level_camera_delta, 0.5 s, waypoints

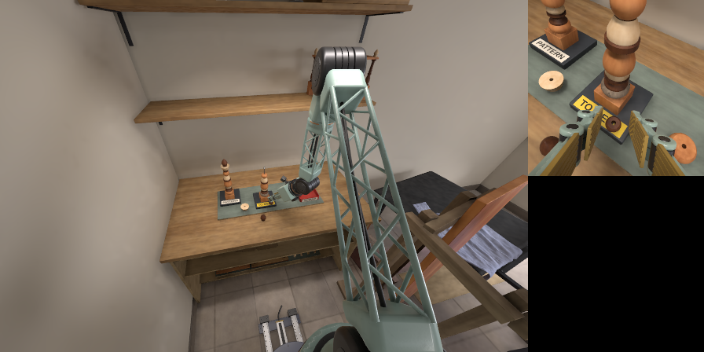R 65 822 805, -41 77 49, 76 0 64, 44. Base. Camera 934, 0 63 78, 100 0 0

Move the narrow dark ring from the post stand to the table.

R483552517500499500500 B500500500
